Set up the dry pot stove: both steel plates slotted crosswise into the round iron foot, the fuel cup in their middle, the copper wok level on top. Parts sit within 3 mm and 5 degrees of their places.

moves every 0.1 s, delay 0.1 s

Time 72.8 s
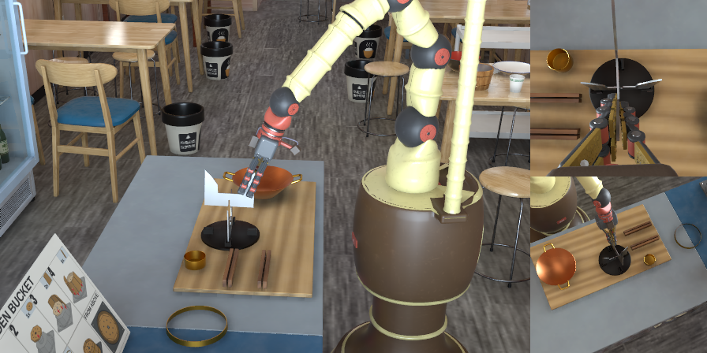C525 R483719709463593500503502600002e583587740

R500516503501501498500
R500520502501501498500
R501519502
R502514502500500500500
R502509501
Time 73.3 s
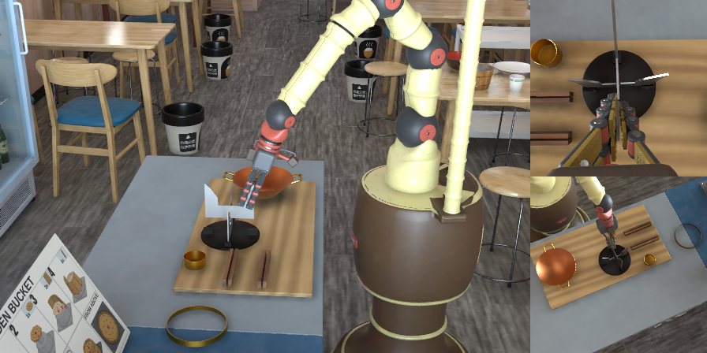C525 R483730710466594502505499600002e576590737

R502508501
R501509501
R500509501
R501508501
R501506501
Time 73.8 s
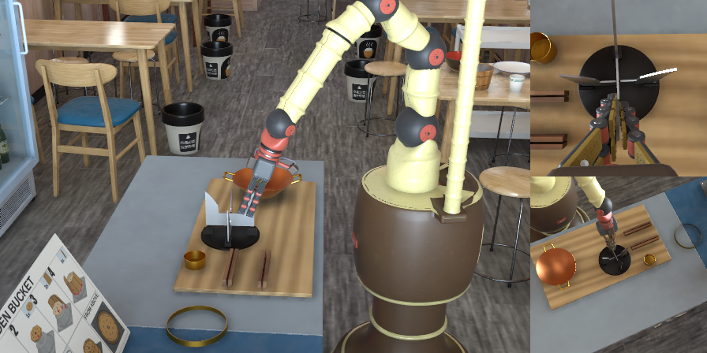C525 R483736710466594502505500600002e572593735

R502505501
R501505501
R501504501
R500504501
R500503501
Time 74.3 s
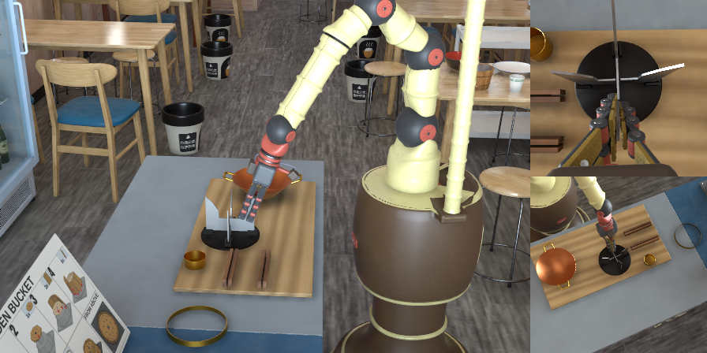C525 R483739710466594502505500600002e570595735

R500503501
R500501501
R501500501
R501499501
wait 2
R501500501500500500510
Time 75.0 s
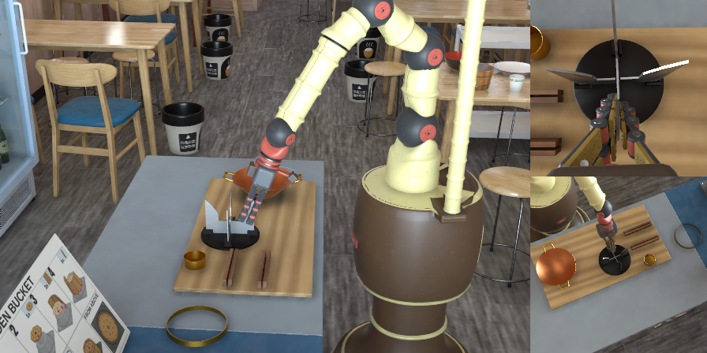C525 R483741710466594502505499600002e569596734

R501500501500500500508
hold
hold
hold
R500498501
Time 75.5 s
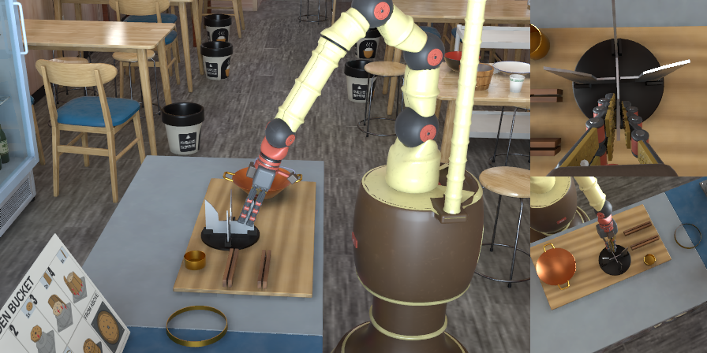C525 R483742710467594502505499600014e569596734

hold
hold
R504494501499500500516
R507488501
R511479501500500500500
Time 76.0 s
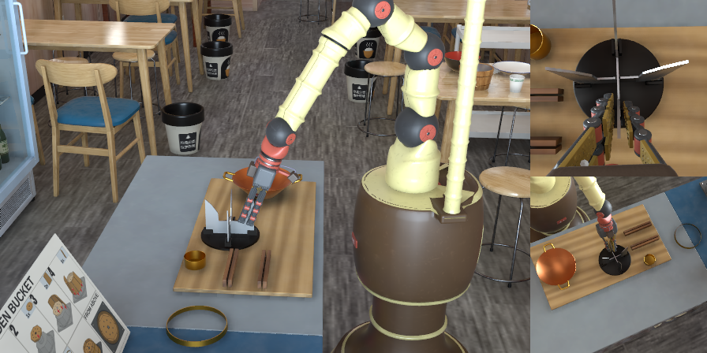C525 R484740710466594501505500600014e571594735

R515472499500500500540
R514465496500498500540
R508463492500497499540
R497468486500495498540
R485476481501493498540
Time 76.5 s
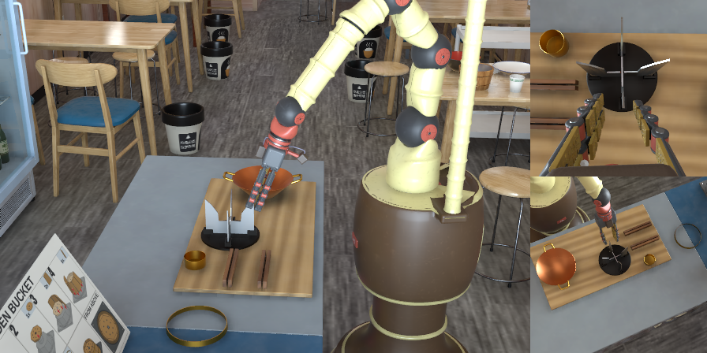C525 R489724707466594500502500600048e582588738

R475488476501491498532
R469499473500490498500
R466509472500489498500
R466516472500489499500
R466519472500489499500
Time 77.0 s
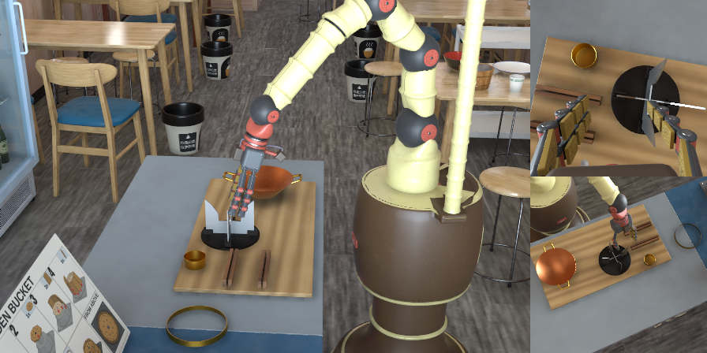C525 R471725691472596496481499598085e566593730

R467520472500489499500
R467520472499489499500
R468520472499489500500
R471517475500491500500
R476514480500492500500
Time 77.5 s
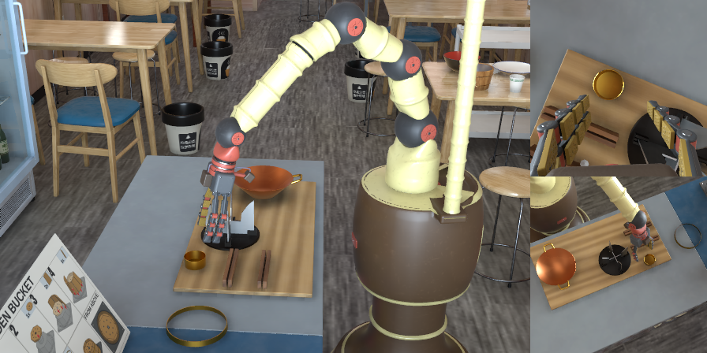C525 R453736676476597492463499593085e547606720

R483509486499494500500
R490504493499497501500
R496500498
R500499500
hold
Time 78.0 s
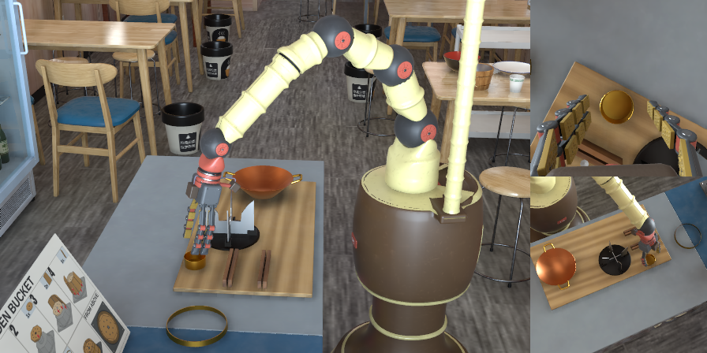C525 R448739672477597490457499590085e542611717

hold
R501501501500499500500
R502504501500499500493
R503510500
R503514500499500500500
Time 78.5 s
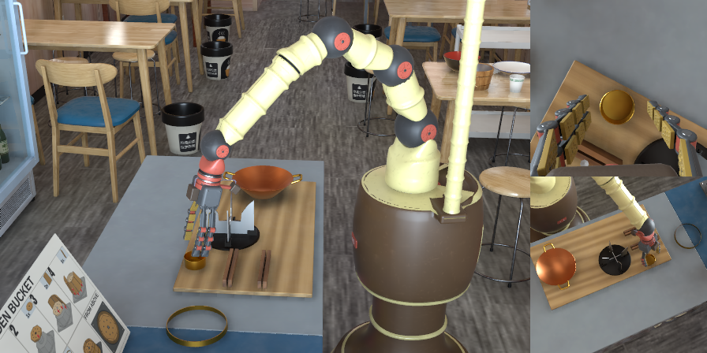C525 R448742671477597490457499590085e541612716

R502516500
R501513501499499500468
R501509501
R501504501500500500500
R501501501
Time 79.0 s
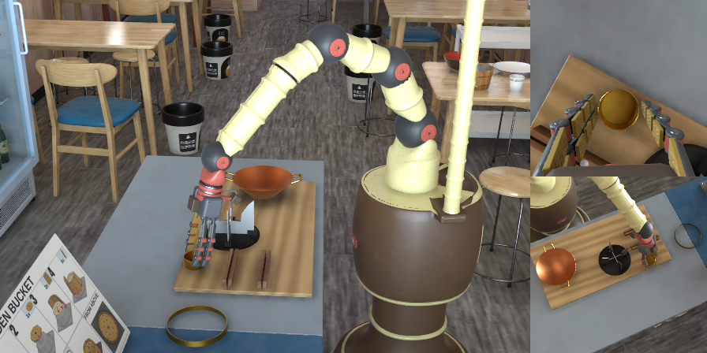C525 R449750671477597489456500590059e539616715

hold
hold
R501495501
R501490501
R501481500
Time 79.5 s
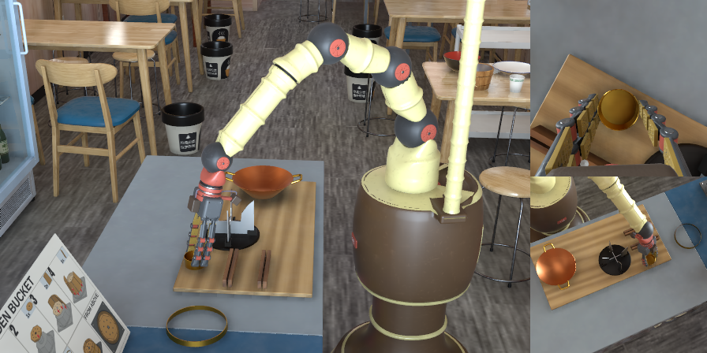C525 R449748671477597489456500590058e539615716

R501475501
R501472501
R500473501
R501479501
R501487501
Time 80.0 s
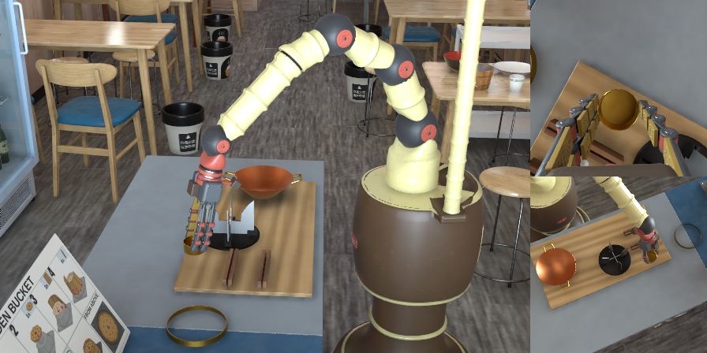C525 R449737671477597489456500590058e543610718

R500493501
hold
R501498501
hold
R502497501
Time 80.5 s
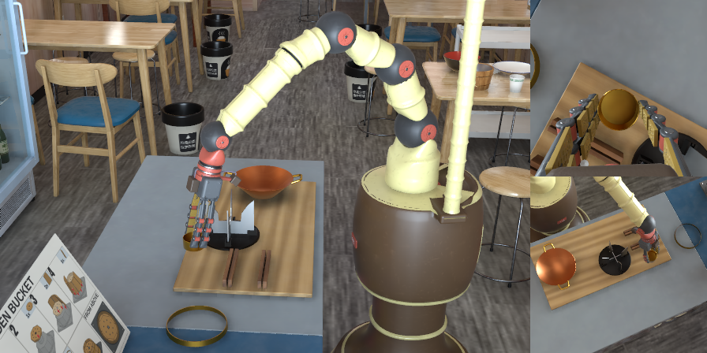C525 R449735671477597489456500590058e544609718

R502494503
R504489506500499500500
R506481511500497500500
R509474516500496500500
R512467520500495500500
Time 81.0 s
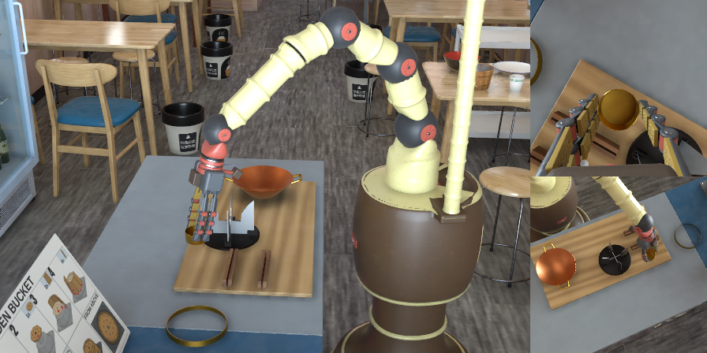C525 R451728675477597488453500588058e548604722

R514464524500494500500
R515466528500493499500
R517472531500493499500
R519481535500494499500
R521489538501494499500
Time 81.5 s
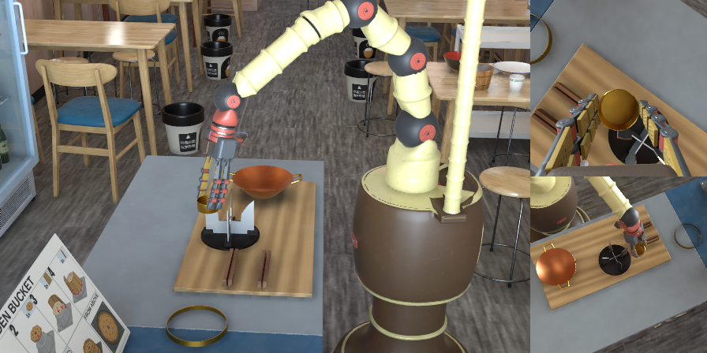C525 R459713688479597485443500582058e558595730

R522497540501493500500
R521502539501494500500
R519506533501495499500
R514507525501495499500
R510508517
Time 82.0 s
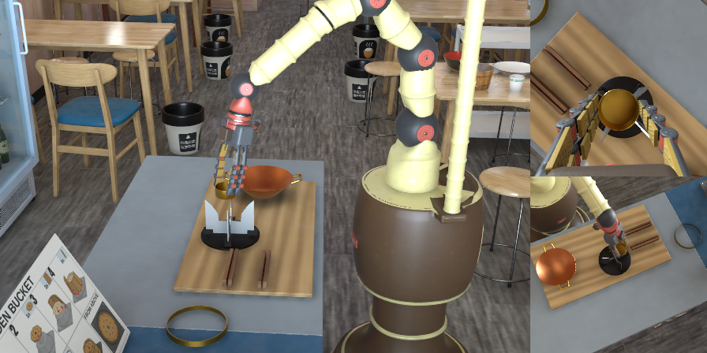C525 R469714707481597483434500575058e568590740

R506506510500498500500
R503502505
hold
hold
hold
R501503501
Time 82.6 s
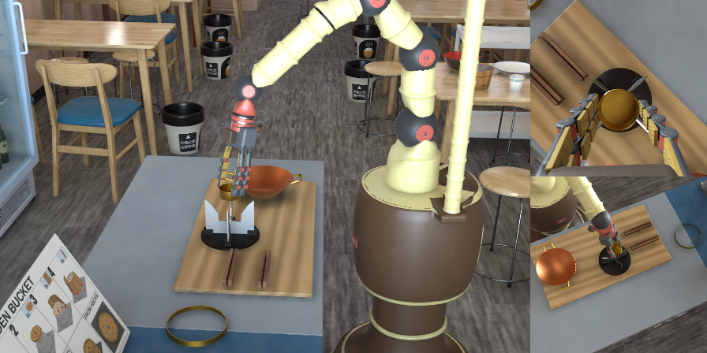C525 R471717711482597483432500574058e569590741

R500509501500500501500
R500517501499500502500
R500522501
R501524502
R501522502
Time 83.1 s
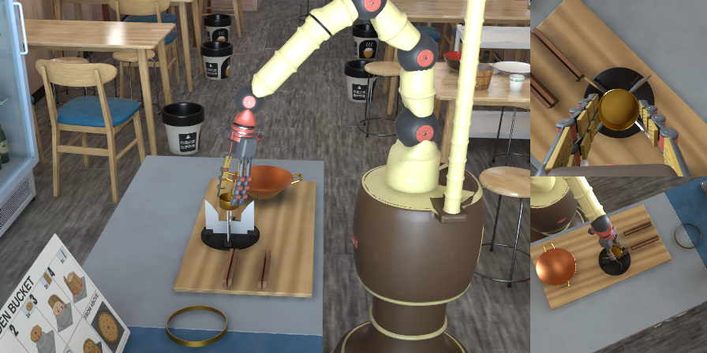C525 R471727711480596482432500573058e564593740

R501519501
R501514501
R501511501
R502509501
R501505501
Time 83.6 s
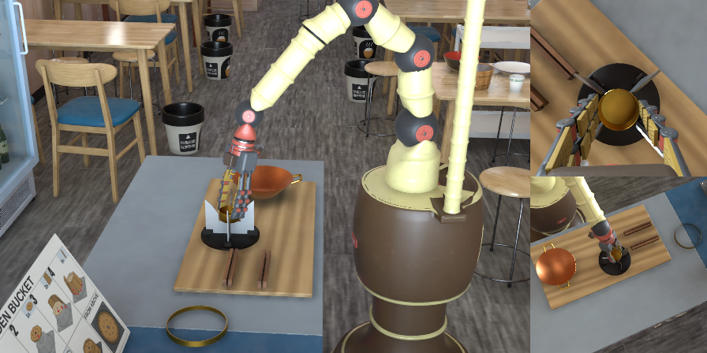C525 R471735711480596482432500573058e560596740

R501502501
hold
hold
R501499501500500500513
hold
hold
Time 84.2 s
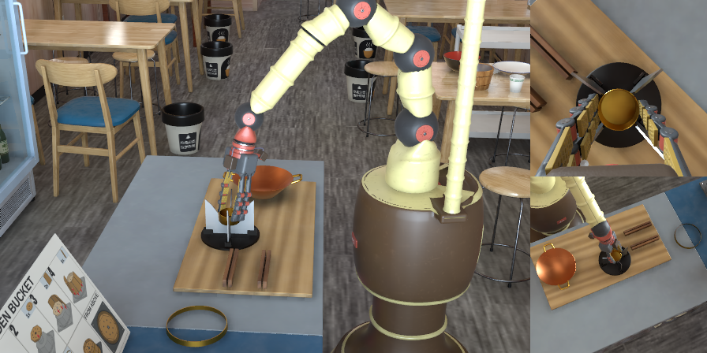C525 R471737711480596482432500574059e559597739

hold
hold
hold
hold
hold
R501493501
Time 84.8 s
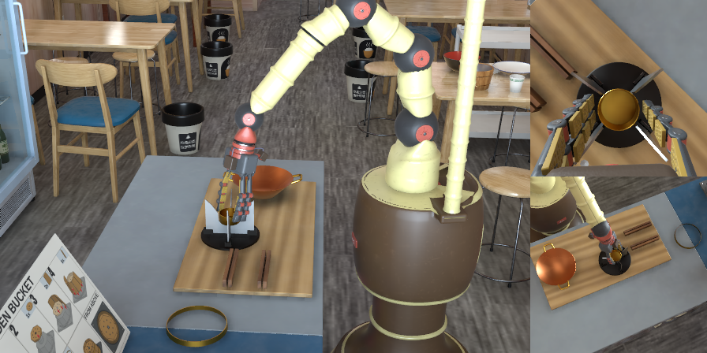C525 R471737711480596482432500574072e559597739

R501487501
R500478501
R501471502500500500462
R504467505501501501500
R508468508503501502500
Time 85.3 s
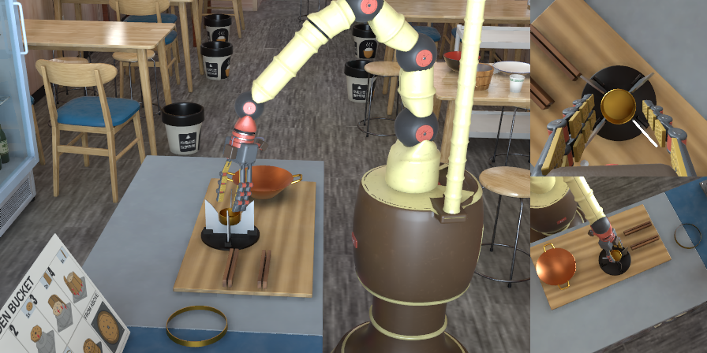C525 R471727711480596483432499574072e563593740

R515479515507501503500
R522492523511502504500
R528503529514503505500e521491500
R533511533516503506500e522495500
R536515536516503507500e522499501
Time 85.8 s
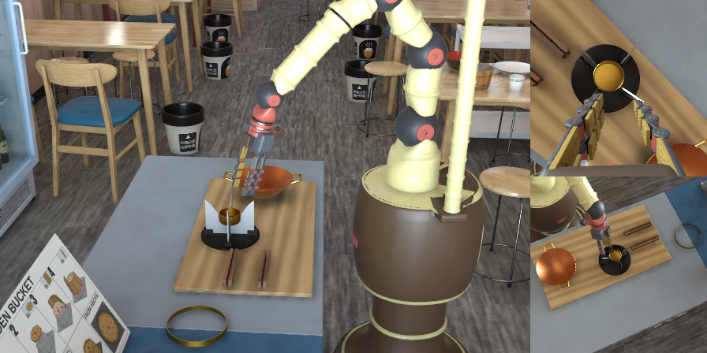C525 R482721722472596501436481574041e578587742

R537516536517503507500
R536514536517503507500
R536515536518503507500
R537515537518504507500
R535514536517504507500
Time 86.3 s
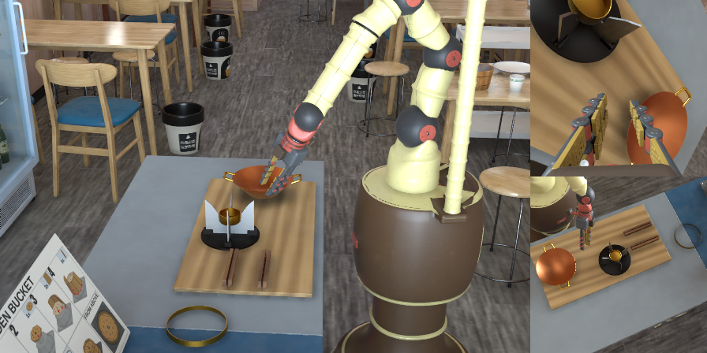C525 R501730742460586532445450567034e591590744

R531513533515503507500
R527511528513502505500
R520508520510502503500
R513504513506502502500
R506502507503501501500
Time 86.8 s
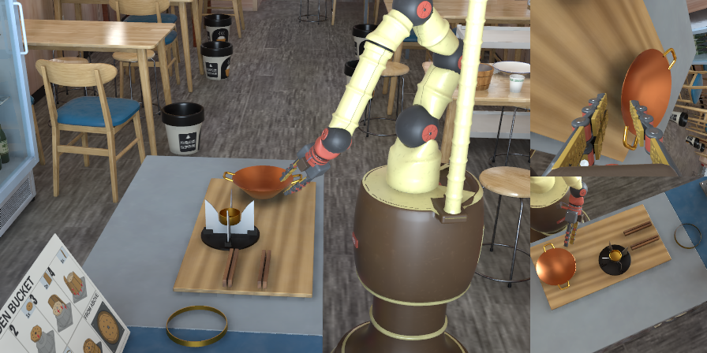C525 R514736755454572552454431555034e597598744

R503500503
hold
hold
R499501503
R497503507500500500484
R494508511
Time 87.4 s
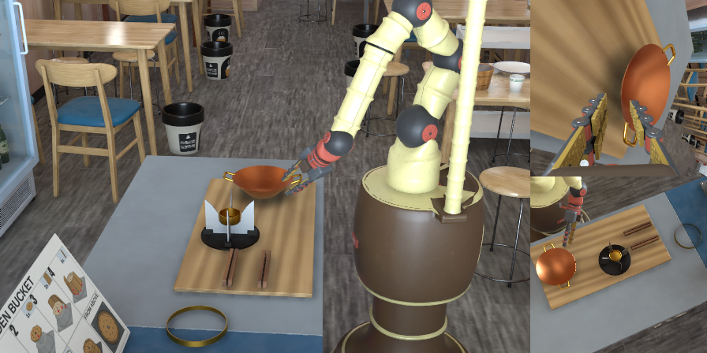C525 R515737757454571554454429554034e596599744

R491512514501499501500
R489515515
R489516515
R491514513
R493510510500500501481
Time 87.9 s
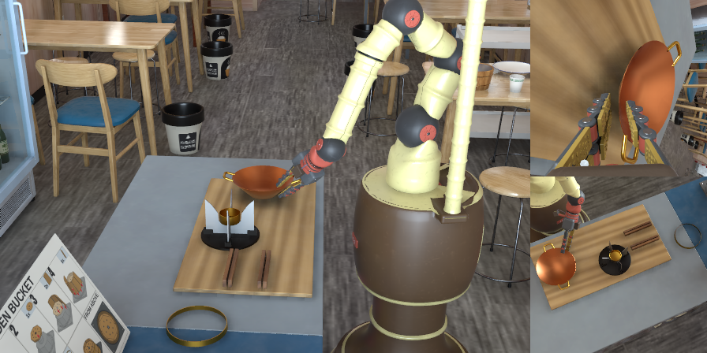C525 R510744764454570554454429553019e590604743

R496506507
R498503505
R499501502
hold
hold
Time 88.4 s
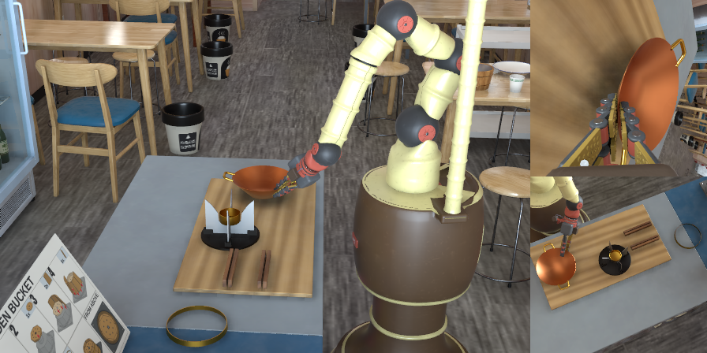C525 R507747767453569555455428553003e587607744

R500498501
R500494501
R500486501
R500479500
R501474501
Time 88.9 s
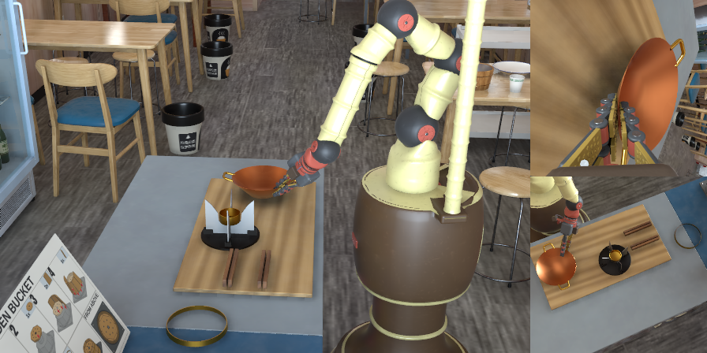C525 R507745767454571553454429554003e589605744

R501472500
R501473501
R500477501
R500483501
R500488501
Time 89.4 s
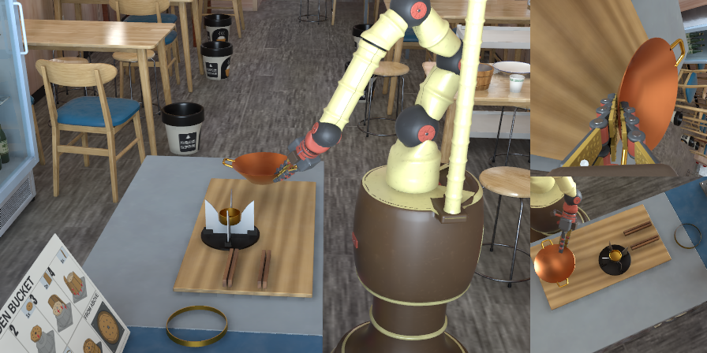C525 R507732767454571553454429554003e597597747

hold
hold
R501497500
hold
hold
hold
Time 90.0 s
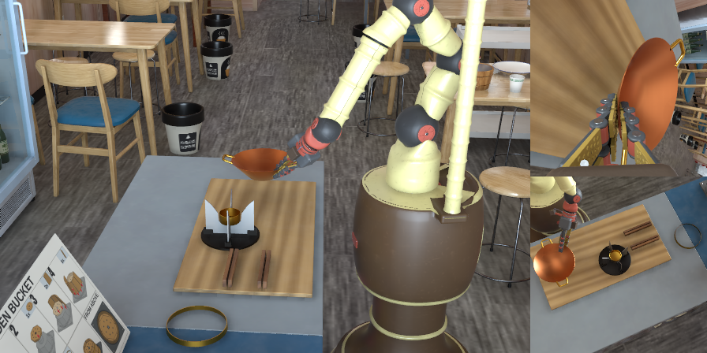C525 R507731767454571554454429554003e598597747

R500495499502498502500
R499493498502496502500
R498490495501492501500
R497488492501489500500
R496485490502486501500
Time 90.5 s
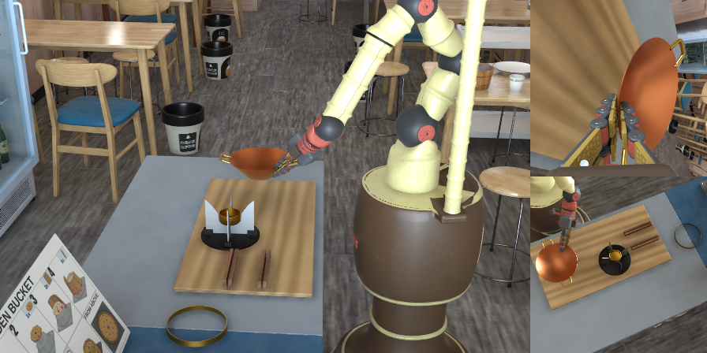C525 R506727764448570548448429548003e603596749

R494483489502484501500
R494482489501483501500
R494481488501483501500
R495481488501484501500
R494481487501484501500
